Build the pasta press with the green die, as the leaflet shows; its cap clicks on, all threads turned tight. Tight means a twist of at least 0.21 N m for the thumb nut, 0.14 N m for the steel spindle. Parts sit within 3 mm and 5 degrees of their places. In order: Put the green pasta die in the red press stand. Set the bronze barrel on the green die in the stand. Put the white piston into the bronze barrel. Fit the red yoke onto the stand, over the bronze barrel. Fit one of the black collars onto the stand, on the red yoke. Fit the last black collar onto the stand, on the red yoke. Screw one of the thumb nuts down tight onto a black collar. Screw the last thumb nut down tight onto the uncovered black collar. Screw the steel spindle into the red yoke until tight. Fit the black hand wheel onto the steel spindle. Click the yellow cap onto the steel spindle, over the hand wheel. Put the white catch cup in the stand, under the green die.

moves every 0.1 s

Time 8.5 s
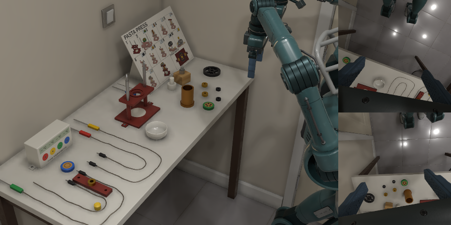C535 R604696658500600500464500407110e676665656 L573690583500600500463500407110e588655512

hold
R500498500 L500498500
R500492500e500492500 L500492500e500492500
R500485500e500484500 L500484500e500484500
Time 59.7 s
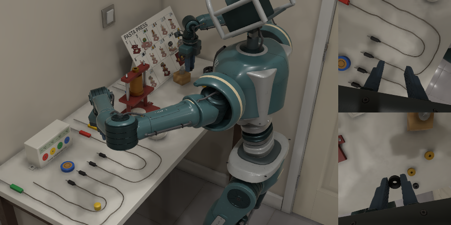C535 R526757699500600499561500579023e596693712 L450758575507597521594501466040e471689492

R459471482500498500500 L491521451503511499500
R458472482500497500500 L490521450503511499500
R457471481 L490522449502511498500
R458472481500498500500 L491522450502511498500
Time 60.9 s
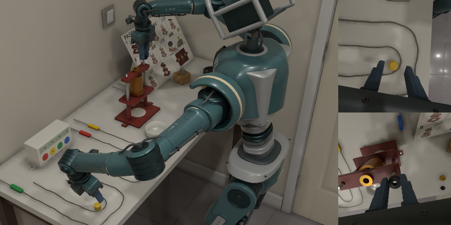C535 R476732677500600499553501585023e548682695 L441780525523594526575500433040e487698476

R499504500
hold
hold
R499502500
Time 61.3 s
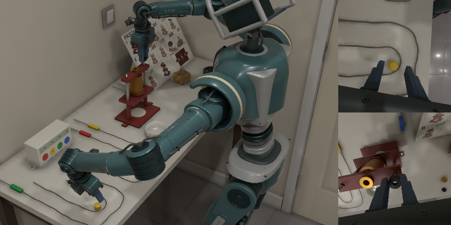C535 R476733677499600499553501585023e548682695 L441780525523594525575500434040e487698476

R498504500
R498509500
R500512500
R500512500
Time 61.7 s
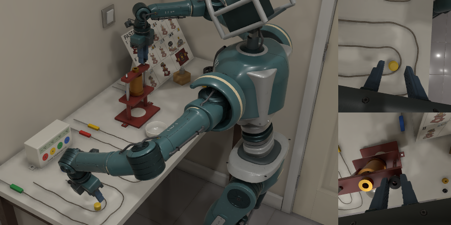C535 R475735677499600499553501585023e548684695 L441780525523594525575500434040e487697476

R499513500
hold
hold
hold
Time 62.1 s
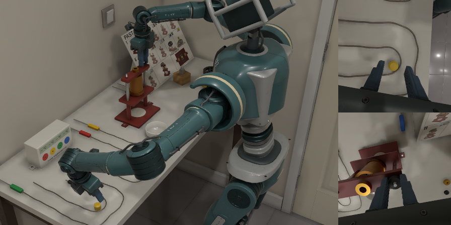C535 R475738677499600499553501585022e548685695 L441780525523594525575500434040e487698476

R500503499500500500514
hold
R500502500
hold
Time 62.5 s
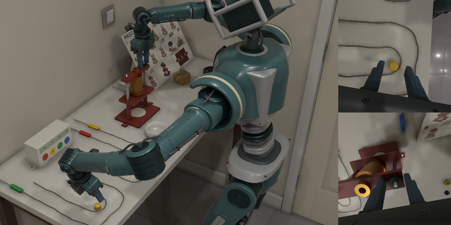C535 R475739677499600499553501585036e548685695 L441780525523594525575500434040e487698476

hold
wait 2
R501486500500500500504
R505473501
R518475503
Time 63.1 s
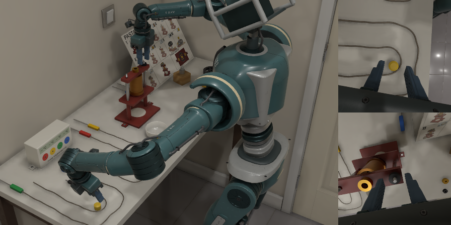C535 R476733677499600499553501585040e549683696 L441780525523594525575500434040e487698476

R532489506
R541507508
R544520509
R544528508
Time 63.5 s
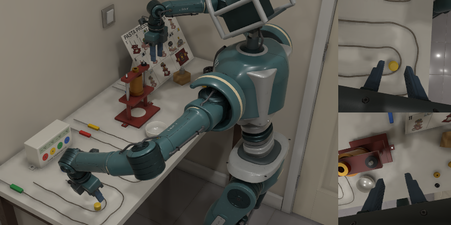C535 R492734680499600499553501585040e563684704 L441780525523594525575500434040e487698476

R543531508500500499500
R543532508e540512514
R544532509e540511511
R543530508
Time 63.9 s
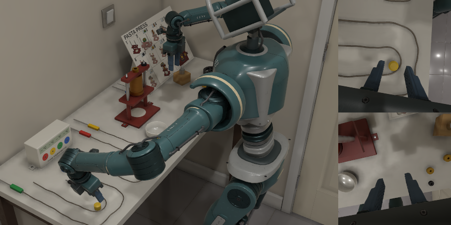C535 R510747683500600499553501585040e580689710 L441780525523594525575500434040e487698476

R543530508
R543531508
R543531509
R543531508
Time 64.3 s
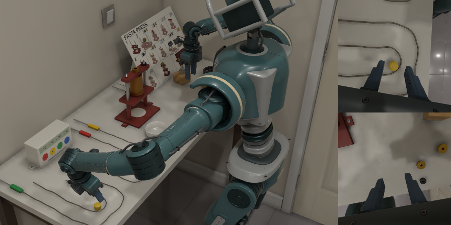C535 R528760687500600499553501585040e598695712 L441780525523594525575500434040e487697476

R543531508
R542531508
R542531508
R541530508
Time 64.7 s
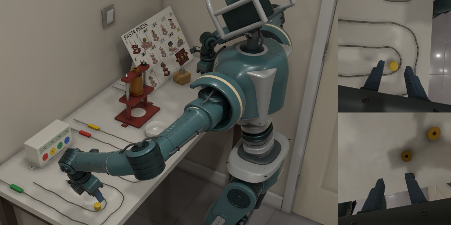C535 R546773690500600499553501585040e616698709 L441780525523594525575500434040e487697476

R537528507
R528523505
R517517503
R508509501
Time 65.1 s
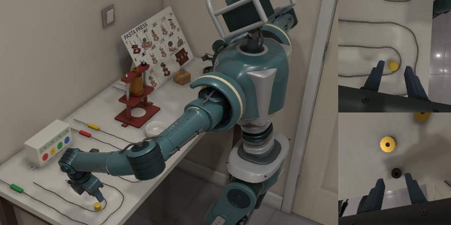C535 R558782692500600500553501585040e626699705 L441780525523594525575500434040e487697476

R503503501501500500500
R500500500
hold
R499502500
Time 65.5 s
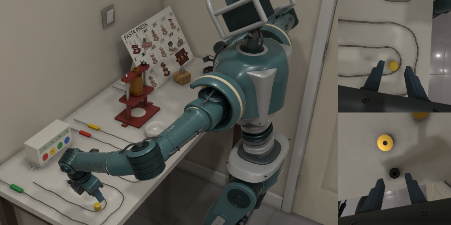C535 R559784692500600500553500585040e626699705 L441780525523594525575500434040e487697476

R500510500
R500519500
R500523500
R499520500
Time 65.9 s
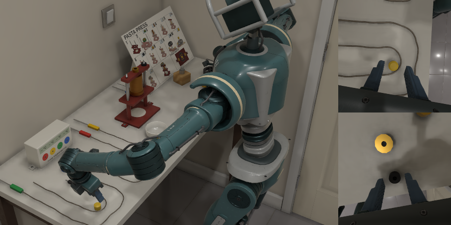C535 R559791692500600500553500585040e624701706 L441780525523594525575500434040e487697476

R500511499
hold
R500500500
R500500500500500500475
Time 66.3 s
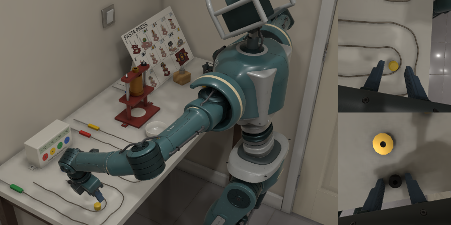C535 R559793692500600500553500585040e622701707 L441780525523594525575500434040e487697476

hold
hold
hold
hold
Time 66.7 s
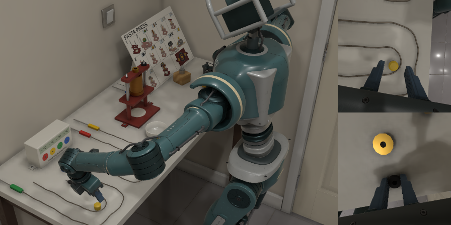C535 R559793692500600500553500585023e622701707 L441780525523594525575500434040e487697476

hold
R500498500
R500488500500500500490
R499477500
R491467497
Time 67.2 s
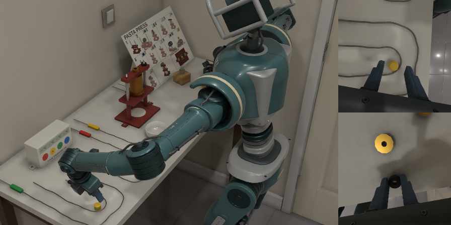C535 R559789692500600501553500585023e624700706 L441780525523594525575500434040e487697476

R481462492
R469465487e473495510
R460470484e459493514
R456474483e452493513
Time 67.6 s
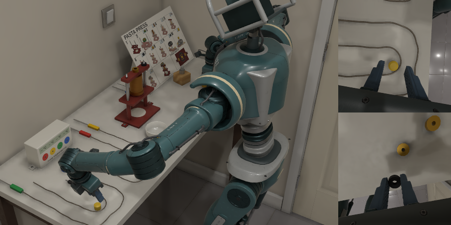C535 R547774687500600500553500585023e615698709 L441780525523594525575500434040e487697476

R456474482e451495509
R456474481e451494507
R456474481e452492503
R455474481e450491499
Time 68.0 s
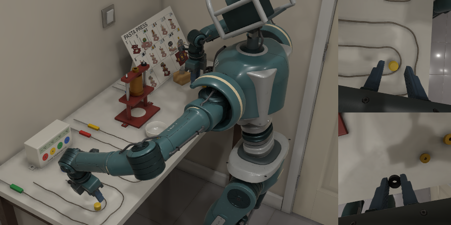C535 R531765681500600500553500585023e594695712 L441780525523594525575500434040e487698476

R456474481e452490496
R456473482e452489492
R456473482e454487489
R456474481e455487486
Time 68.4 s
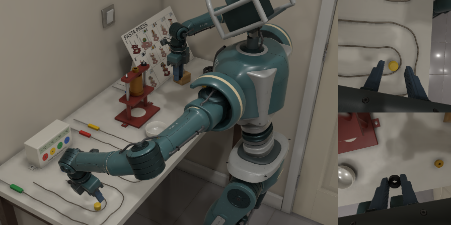C535 R510752672500600500553500585023e574690709 L441780525523594525575500434040e487697476

R456474481e458488484
R456474481e458487480
R456473481
R456474482499500501500
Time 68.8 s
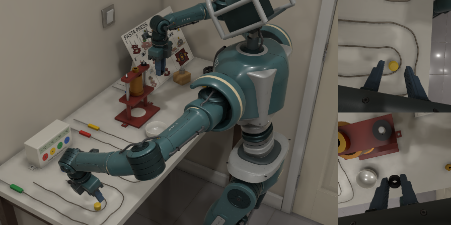C535 R494742665500600500553500585023e556685701 L441780525523594525575500434040e487698476

R456474482
R455476481
R455478480
R455485481
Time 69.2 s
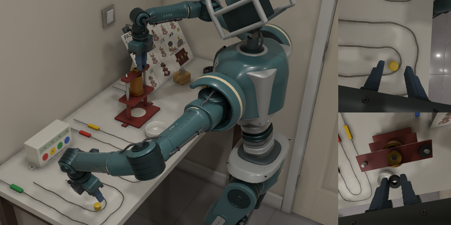C535 R472731656500600498553501585023e540681687 L441780525523594525575500434040e487698476

R458492483
R471503488
R485512494
R494511500
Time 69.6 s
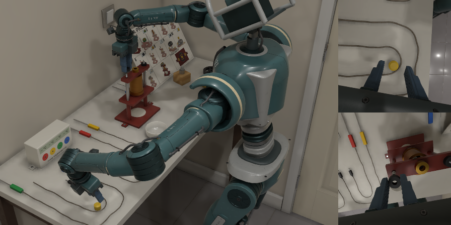C535 R460730651500600499553501585023e530682675 L441780525523594525575500434040e487698476

hold
hold
R501500500
hold
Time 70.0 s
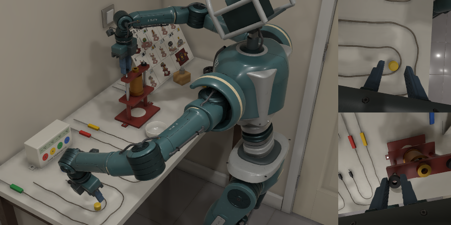C535 R459732651499600499553501585023e530682675 L441780525523594525575500434040e487698476

R500500500
hold
R500503500
R500507500
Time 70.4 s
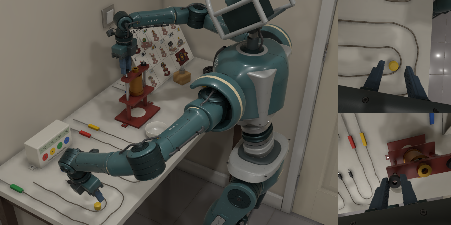C535 R459732651499600499553501585023e530682675 L441780525523594525575500434040e487698476

R500511500
R500512499
R500512499
R500511500
